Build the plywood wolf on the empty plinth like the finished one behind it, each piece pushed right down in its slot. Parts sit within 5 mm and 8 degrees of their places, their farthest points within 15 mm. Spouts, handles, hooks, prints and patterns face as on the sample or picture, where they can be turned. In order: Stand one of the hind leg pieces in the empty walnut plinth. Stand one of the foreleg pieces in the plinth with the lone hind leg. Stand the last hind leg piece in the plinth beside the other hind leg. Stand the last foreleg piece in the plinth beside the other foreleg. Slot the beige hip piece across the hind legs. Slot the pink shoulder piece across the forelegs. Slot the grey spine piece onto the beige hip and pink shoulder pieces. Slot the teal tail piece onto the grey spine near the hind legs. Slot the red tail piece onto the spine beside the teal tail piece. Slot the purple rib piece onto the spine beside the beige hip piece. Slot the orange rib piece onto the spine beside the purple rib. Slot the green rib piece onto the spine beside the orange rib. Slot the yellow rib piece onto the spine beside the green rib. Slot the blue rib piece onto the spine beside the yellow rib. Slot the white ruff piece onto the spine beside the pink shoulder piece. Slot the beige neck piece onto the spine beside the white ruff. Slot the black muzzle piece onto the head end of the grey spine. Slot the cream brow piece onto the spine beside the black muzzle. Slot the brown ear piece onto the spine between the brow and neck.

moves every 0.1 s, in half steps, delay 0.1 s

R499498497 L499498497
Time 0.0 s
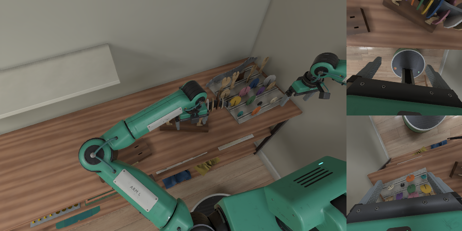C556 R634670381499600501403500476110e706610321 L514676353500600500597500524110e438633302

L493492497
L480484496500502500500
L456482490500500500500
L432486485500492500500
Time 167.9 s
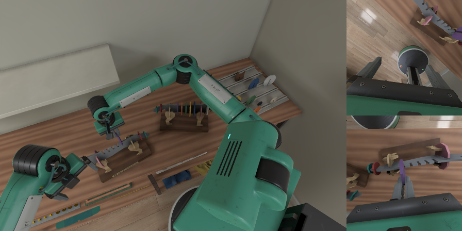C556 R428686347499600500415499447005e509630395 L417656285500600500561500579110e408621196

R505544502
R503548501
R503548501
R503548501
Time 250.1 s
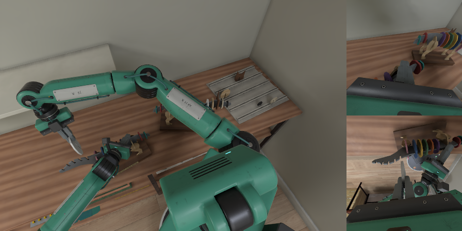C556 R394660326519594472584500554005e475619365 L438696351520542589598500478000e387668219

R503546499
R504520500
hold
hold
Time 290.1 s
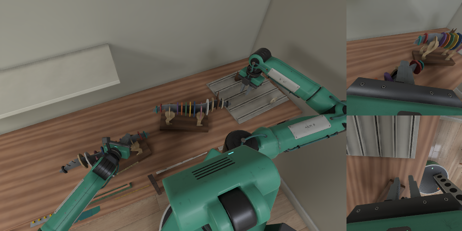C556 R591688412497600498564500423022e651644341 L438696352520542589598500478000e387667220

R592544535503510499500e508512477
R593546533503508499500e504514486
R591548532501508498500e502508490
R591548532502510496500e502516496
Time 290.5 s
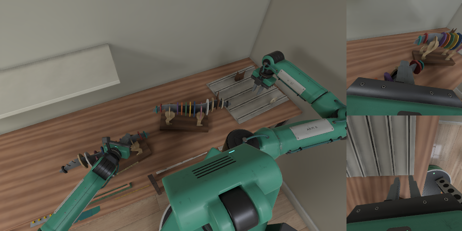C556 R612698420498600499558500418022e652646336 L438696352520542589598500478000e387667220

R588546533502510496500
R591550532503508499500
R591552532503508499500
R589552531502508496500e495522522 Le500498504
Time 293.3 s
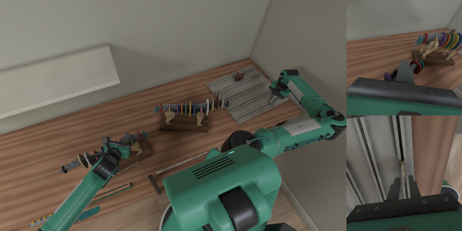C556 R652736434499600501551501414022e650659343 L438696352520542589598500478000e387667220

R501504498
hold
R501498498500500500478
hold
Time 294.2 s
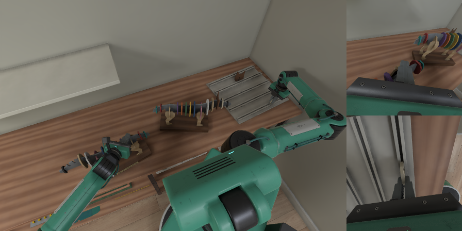C556 R652738434499600501551501414005e649660343 L438696352520541589598500478000e387667220

R494454498500496500500
R478430495499488502500e505474489
R456418490498482504500e505474493
R431426488496476505500e503476493
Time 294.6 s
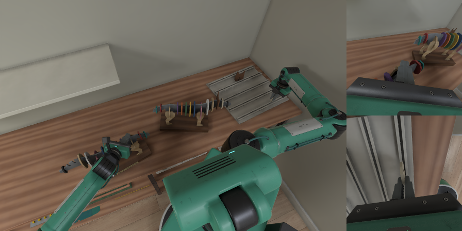C556 R650729434499600500554501416005e650656342 L438696352520542589598500478000e387667220

R413440485495472507500e500482504
R400452484495470507500e499484508
R397460482496470505500e497488512
R397464482497474501500e496490516
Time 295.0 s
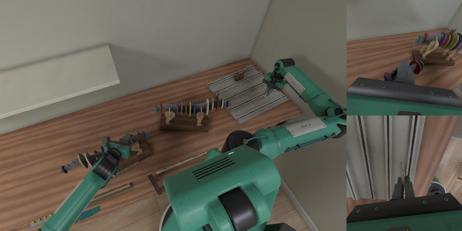C556 R632716431496600497570501428005e651652341 L438696352520541589598500478000e387667220

R395466481500476500500e495492517
R395470481500476500500e494496524
R395472481499476502500e492498529
R395472481502478501500e490500535
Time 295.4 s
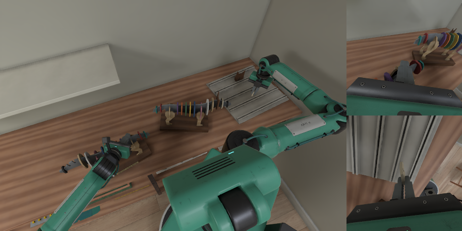C556 R609708428497600496582500443005e649650345 L438696352520541589598500478000e387667220

R395472481502480501500
R398472480502480501500
R395472481503478499500
R393474481503480499500e474502556
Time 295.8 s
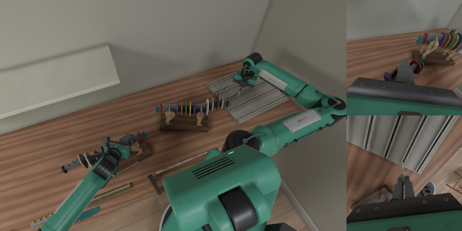C556 R587703424498600497590501457005e646649353 L438696352520541589598500478000e387667220

R396474480503482499500e467508562
R395474477502482501500
R398476474502482501500
R397476471502484501500
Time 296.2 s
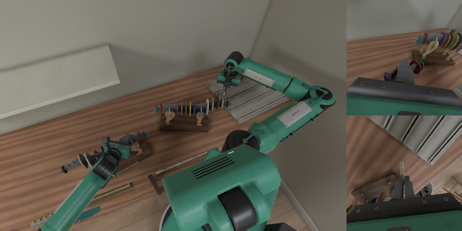C556 R563697420499600499596500471005e639649366 L438696352520541589598500478000e387667220

R395474471502484501500
R398476470502486501500
R399478468502486501500
R397478465500486500500
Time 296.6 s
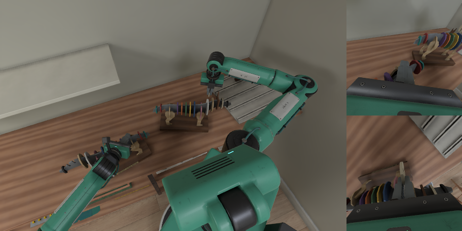C556 R538692413499600500599501484005e624648385 L438696352520541589598500478000e387667220

R398478463500488500500
R396478462502490501500
R399478461502490501500
R402478460500490500500
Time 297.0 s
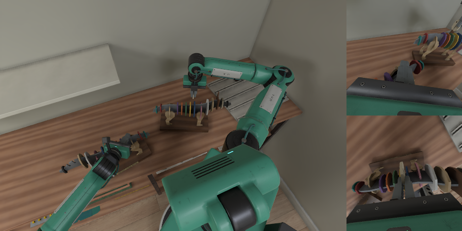C556 R518688406499600501600501492005e609649396 L438696352520541589598500478000e387667220

R401478458500490500500e391494552 Le500500504
R400478455500492500500
R402478454499492502500
R403482452499492502500
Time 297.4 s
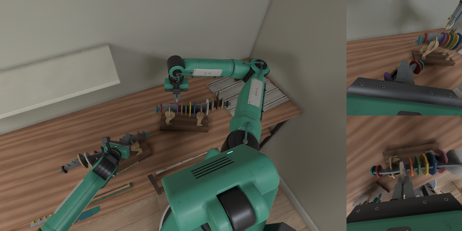C556 R493683396500600501600500500005e580647409 L438696352520541589598500478000e387667220

R403482452500492500500
R402482450500492500500
R405482447499492502500e385486505
R406482445499492502500e390482499
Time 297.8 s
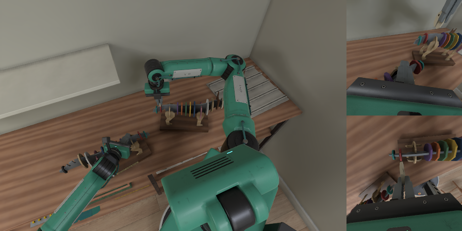C556 R474679387500600500600500505005e561646413 L438696352520541589598500478000e387667220

R409482444502490501500
R408482439502490501500
R409484438499490502500
R412486436499488502500
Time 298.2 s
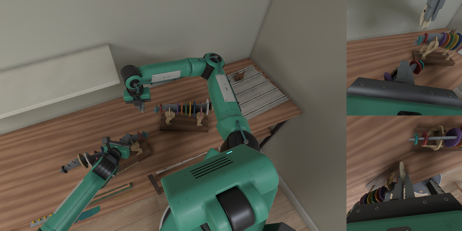C556 R454676375500600500599500512005e537642411 L438696352520541589598500478000e387668220

R413486435499488502500
R414486431500488500500e402480460
R417486430500488500500e407456452
R419486429501486503500e413458448
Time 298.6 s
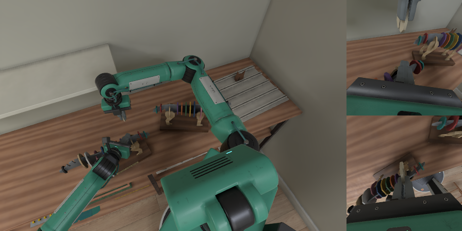C556 R434673360500600499598500521005e514639403 L438696352520541589598500478000e387668220

R423486426501486503500
R424490422499486502500
R423490420499486502500
R425490420499484502500
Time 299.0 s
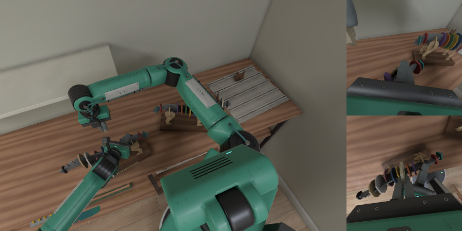C556 R416670344500600500595500531005e495633391 L438696352520541589598500478000e387668220

R427490421501484503500
R428492419501484503500
R428496419500486500500
R427500421500486500500
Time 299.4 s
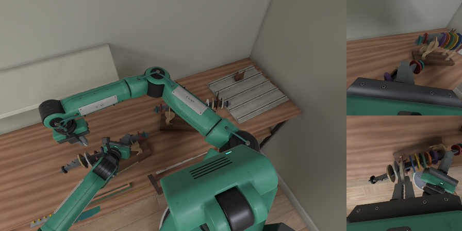C556 R400669326500600500591500542005e478631374 L438696352520541589598500478000e387668220

R432504425501486503500
R447510441501488503500
R462518458499492502500
R482526481499496502500
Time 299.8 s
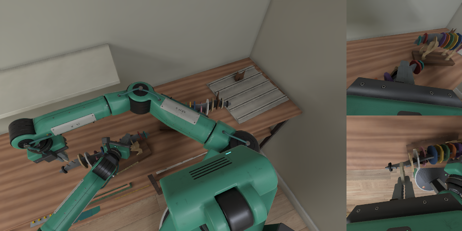C556 R385670310500600500586500551005e466630355 L438696351520541589598500478000e387668220

R497530497
R503518503
hold
hold
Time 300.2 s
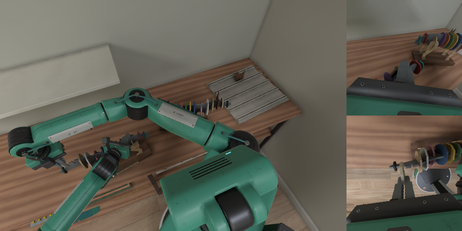C556 R382675308499600500585500553005e464633352 L438696352520541589598500478000e387668220

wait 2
R506498502
hold
R506498502
hold
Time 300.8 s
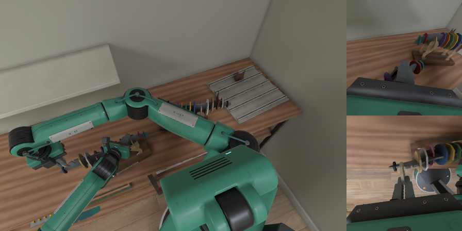C556 R382675308499600500585501553005e464633352 L438696351520541589598500478000e387668220

hold
hold
R504508502
R504516500
R504518502
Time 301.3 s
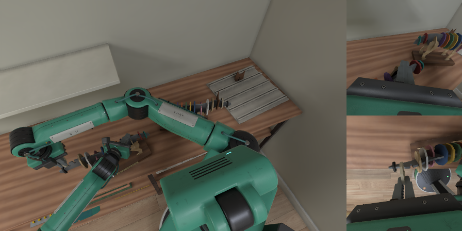C556 R383677308499600500585500553005e464634352 L438696351520541589598500478000e387668220

R504518502
R504524502
R504534502498500499500
R504544502
